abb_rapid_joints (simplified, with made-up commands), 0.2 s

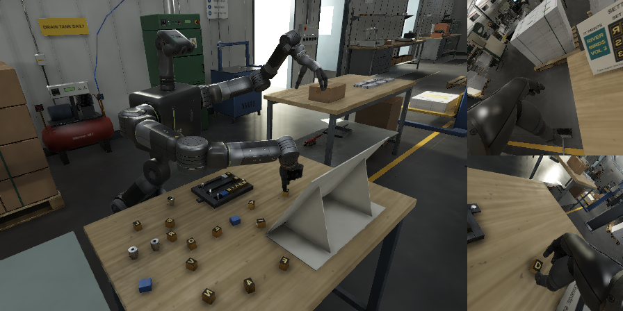R joints 89 18 -90 62 116 -64 -58, 558 -3 47, 0 0 -100, -8 100 0, 23, tips 15 21 124, 15 73 126, 6 43 74, -10 40 66, -21 39 60. L joints 105 52 -56 86 73 -100 27, 540 339 356, 0 0 -100, -100 1 0, 96, tips 15 12 123, 21 -106 124, 4 -106 125, -13 -107 122, -28 -104 102. Torso joints 245. Base. Camera 824 -905 612, -43 79 -42, 88 46 -4
T_ROB_R: MoveAbsJ [88.6,17.7,-89.5,62.2,116.0,-63.7,-58.2], v10, fine, tool0;
T_ROB_R: g_MoveTo 22.5;
T_ROB_R: Set_thumb [14.9,20.7,124.0];
T_ROB_R: Set_index [15.1,73.1,125.5];
T_ROB_R: Set_middle [6.0,43.3,74.1];
T_ROB_R: Set_ring [-9.8,40.2,66.1];
T_ROB_R: Set_little [-21.4,38.9,59.6];
T_ROB_L: MoveAbsJ [104.6,52.3,-55.8,86.0,72.7,-100.1,26.6], v10, fine, tool0;
T_ROB_L: g_MoveTo 96.0;
T_ROB_L: Set_thumb [15.1,12.0,123.1];
T_ROB_L: Set_index [21.1,-105.7,124.2];
T_ROB_L: Set_middle [4.0,-106.2,125.3];
T_ROB_L: Set_ring [-12.5,-106.9,121.5];
T_ROB_L: Set_little [-28.1,-104.4,102.2];
Set_torso [244.6];
Set_base [0.0,0.0,0.0];

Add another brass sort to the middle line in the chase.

T_ROB_R: MoveAbsJ [86.9,17.6,-89.5,61.9,115.2,-62.7,-59.1], v100, fine, tool0;
T_ROB_R: g_MoveTo 17.4;
T_ROB_R: Set_thumb [14.8,23.9,124.0];
T_ROB_R: Set_index [15.1,68.1,125.5];
T_ROB_R: Set_middle [6.0,43.4,74.3];
T_ROB_R: Set_ring [-9.8,40.2,66.3];
T_ROB_R: Set_little [-21.3,38.9,59.9];
Set_base [0.1,0.0,0.0];
